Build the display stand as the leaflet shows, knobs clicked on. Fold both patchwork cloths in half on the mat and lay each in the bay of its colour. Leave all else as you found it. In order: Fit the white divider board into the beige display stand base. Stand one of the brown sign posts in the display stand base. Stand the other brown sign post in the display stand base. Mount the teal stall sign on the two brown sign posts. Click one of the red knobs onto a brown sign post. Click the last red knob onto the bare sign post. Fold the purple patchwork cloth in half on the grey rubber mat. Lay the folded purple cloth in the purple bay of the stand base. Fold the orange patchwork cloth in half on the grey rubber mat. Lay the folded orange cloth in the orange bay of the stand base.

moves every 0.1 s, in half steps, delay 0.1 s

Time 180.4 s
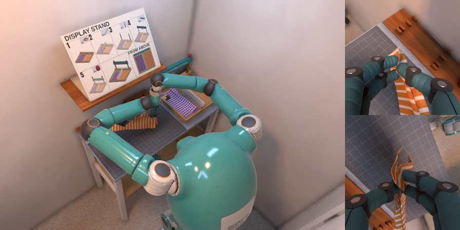C551 R491772474492599488525490404000t500492643i512507646m488507645e568733492 L448772462439577517508486599000t500501644i512487645m488490646e435711398

hold
hold
hold
hold
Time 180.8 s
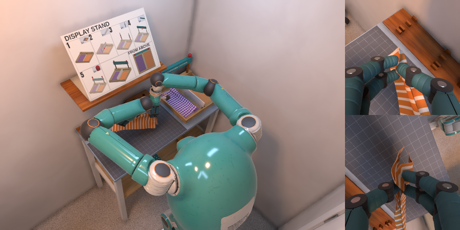C551 R491772474492599488525490404000t500492643i512507646m488507645e568733492 L448772462439577517508486599000t500501644i512487645m488490646e435711398

hold
hold
hold
hold
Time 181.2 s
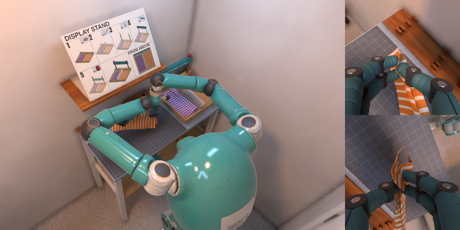C551 R491772474492599488525490404000t500492643i512507646m488507645e568733492 L448772462439577517508486599000t500501644i512487645m488490646e435711398

hold
hold
hold
hold
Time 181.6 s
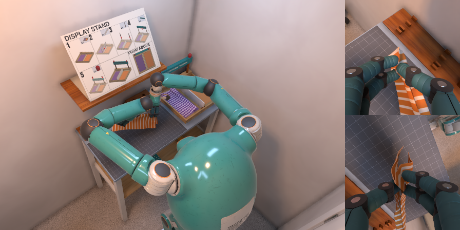C551 R491772474492599488525490404000t500492643i512507646m488507645e568733492 L448772462439577516508486599000t500501644i512487645m488490646e435711398

hold
hold
hold
R513506501502496501500 L512504493502492494500
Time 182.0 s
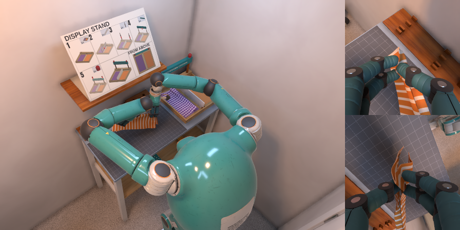C551 R491772474492599488525490404000t500492643i512507646m488507645e568733492 L448772462439577516508486599000t500501644i512487645m488490646e435711398

R525510497504492500500 L527508484501486487500
R533512497506488499500 L537510479503482481500
R535512497506486499500 L543512478504478479500
R537514495506486499500 L544512476504476479500
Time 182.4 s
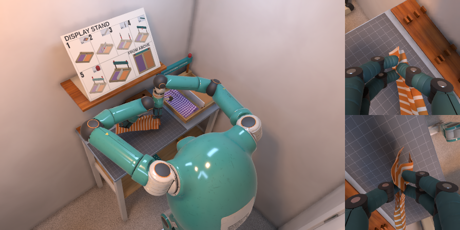C551 R497774474493599491533494406000t500492643i512507646m488507645e573735494 L455774457447584511494483598000t500501644i512487645m488490646e435712399

R536514492506486499500 L544512476504476479500
R535512494506486499500 L544512476504478479500e498506496
R535512494506486499500 L544512476505478477500e496506495
R535512494506486499500 L542512475505478477500
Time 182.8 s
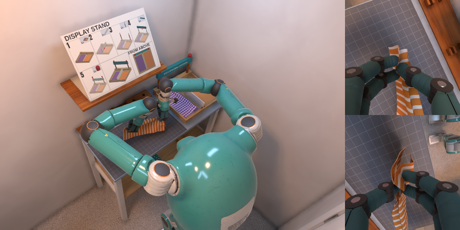C551 R504777472494600494541497409000t500492643i512507646m488507645e577736496 L464777453458590507477482596000t500501644i512487645m488490646e435714399

R535516494506484499500 L542514475502478478500
R535512494506484499500 L543508478504478479500
R536512492507486497500 L543510478504478479500
R535512494507486497500 L542512475502480478500
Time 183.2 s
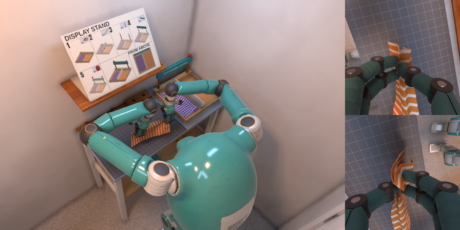C551 R512780471495600498552501414000t500492643i512507646m488507645e583737497 L474780447473596504458484590000t500501644i512487645m488490646e433717397

R534512496506486499500 L542512475502480478500
R535514494506486499500 L542512475504478479500
R533512493506488499500 L540512475504478479500
R529510495504490498500 L534510481503482481500
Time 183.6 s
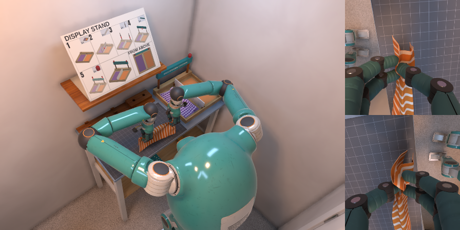C551 R520783470496600503560504420000t500492643i512507646m488507645e589738498 L483782442488599504443490581000t500500644i512487645m488490646e432721395

R522508495503490499500 L524508485501488487500
R511504498 L515504491502494494500
hold
hold
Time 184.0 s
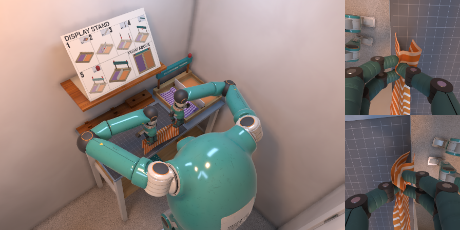C551 R524784469496600504565506424000t500492643i512507646m488507645e592739499 L488784439496600505436493576000t500500644i512487645m488490646e430724392

R500500500
hold
L499500502
R489514514 L487512513
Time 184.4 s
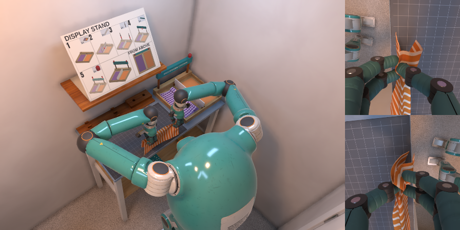C551 R524784469496600504565506424000t500492643i512507646m488507645e592739499 L488784439496600505436494576000t500500644i512487645m488490646e430724392

R475530532 L473530530
R463544543 L463544543
R459550550 L457550548
R460552548502500501500 L458554547
